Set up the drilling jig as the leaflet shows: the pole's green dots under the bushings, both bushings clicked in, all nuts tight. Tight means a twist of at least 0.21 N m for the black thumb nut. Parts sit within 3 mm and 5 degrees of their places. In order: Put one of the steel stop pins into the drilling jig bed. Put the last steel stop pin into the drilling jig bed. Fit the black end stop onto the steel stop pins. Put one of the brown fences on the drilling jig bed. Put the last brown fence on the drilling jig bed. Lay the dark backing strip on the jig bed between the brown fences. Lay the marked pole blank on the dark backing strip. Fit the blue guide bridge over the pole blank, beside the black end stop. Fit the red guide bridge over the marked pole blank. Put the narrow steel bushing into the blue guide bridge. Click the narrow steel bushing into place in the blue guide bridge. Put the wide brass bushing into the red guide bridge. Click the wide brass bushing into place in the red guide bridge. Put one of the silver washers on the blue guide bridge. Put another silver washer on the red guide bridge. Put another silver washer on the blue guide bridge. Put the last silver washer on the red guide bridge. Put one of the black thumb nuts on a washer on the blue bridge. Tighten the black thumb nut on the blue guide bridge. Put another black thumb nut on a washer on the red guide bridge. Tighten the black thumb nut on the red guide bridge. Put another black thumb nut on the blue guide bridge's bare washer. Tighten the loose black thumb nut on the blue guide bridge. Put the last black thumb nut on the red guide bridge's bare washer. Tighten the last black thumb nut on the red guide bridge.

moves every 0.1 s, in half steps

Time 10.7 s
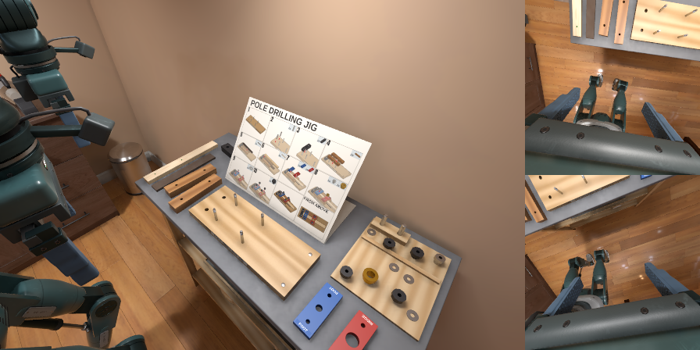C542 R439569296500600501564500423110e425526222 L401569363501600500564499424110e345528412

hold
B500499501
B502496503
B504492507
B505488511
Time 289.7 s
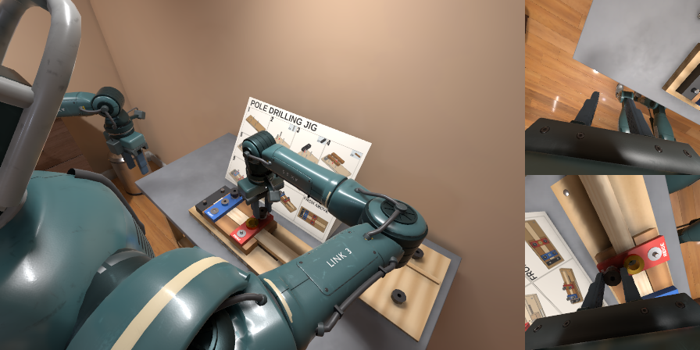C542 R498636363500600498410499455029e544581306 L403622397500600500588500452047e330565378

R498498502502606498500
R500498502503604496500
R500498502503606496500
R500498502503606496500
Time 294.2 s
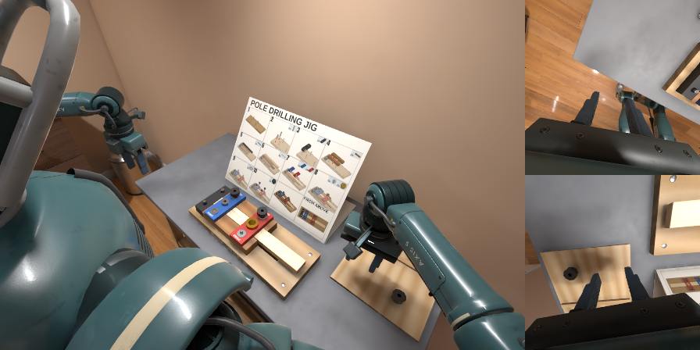C542 R556638323500600500418500557043e556577248 L403622397500600500588500452047e330565378

R552514465500464500500
R549514467500462500500
R550512465500462500500
R549510467500464500500
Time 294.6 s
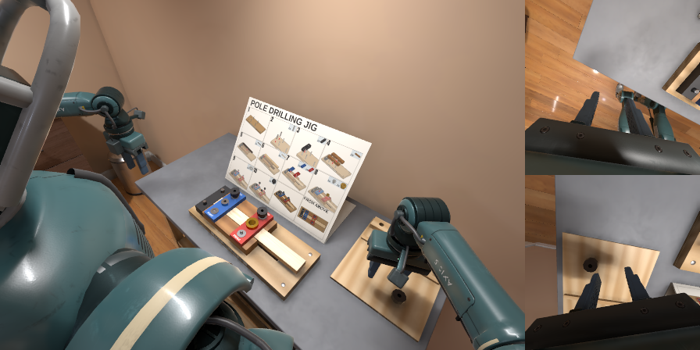C542 R567640315500600500405500531043e555575242 L403622397500600500588500452047e330565378

R540510474500472500500
R531508480500480500500
R516504488500488500500
R505500497
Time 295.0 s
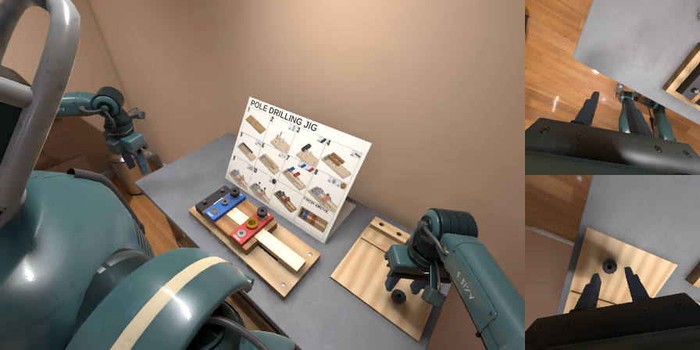C542 R574642310499600500401499515043e554575239 L403622397500600500588500452047e330565378

hold
hold
hold
R503518496500500498500
R505536493498500498500
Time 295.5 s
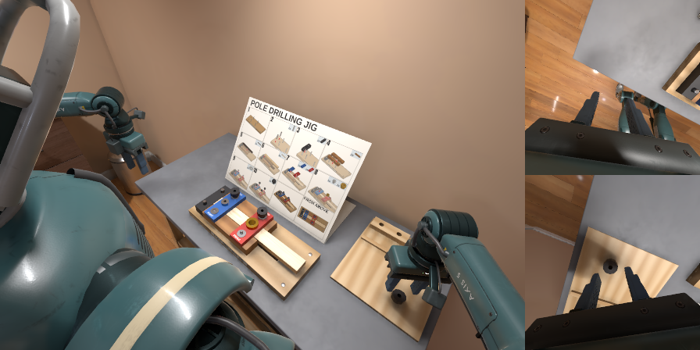C542 R574642310500600501401500515043e554575239 L403622397500600500588500452047e330565378

R503540494
R502532498
R500518500
hold
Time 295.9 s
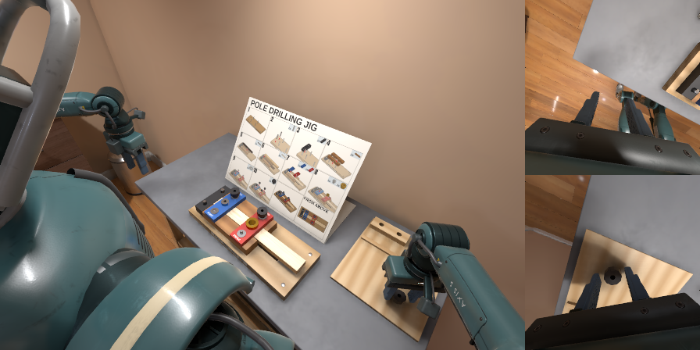C542 R575650309501600499401501515043e554576240 L403622397500600500588500452047e330565378

hold
R500500500500500500460
R500500500500500500460
R500500500500500500461
